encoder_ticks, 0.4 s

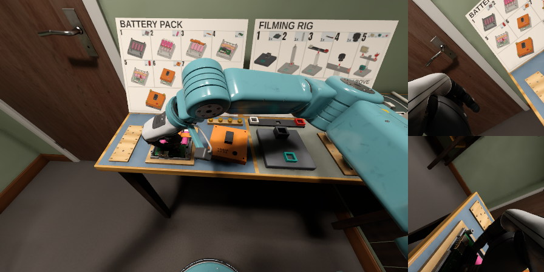R joints 106 20 -77 117 66 -70 15, 494 51 39, 26 -6 -96, 21 98 0, 10, tips 15 30 124, 15 66 125, 7 45 63. L joints 150 75 -85 121 94 -96 46, 479 327 216, 0 0 -100, -100 1 0, 29, tips 15 -16 125, 16 -77 126, 7 -44 74. Torso joints 97. Base. Head -9 49. Camera 249 -12 342, 65 -10 -75, -16 -99 0
3251,2275,1168,3376,2802,1247,2217,10,15,30,124,15,66,125,7,45,63,3751,2900,1081,3428,3123,958,2576,29,15,-16,125,16,-77,126,7,-44,74,97,0,0,2048,1947,2602

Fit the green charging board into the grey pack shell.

3240,2276,1160,3379,2788,1253,2219,0,16,42,121,17,54,122,7,45,63,3751,2900,1081,3428,3123,958,2576,29,15,-16,125,16,-77,126,7,-43,73,97,0,0,2048,1946,2601
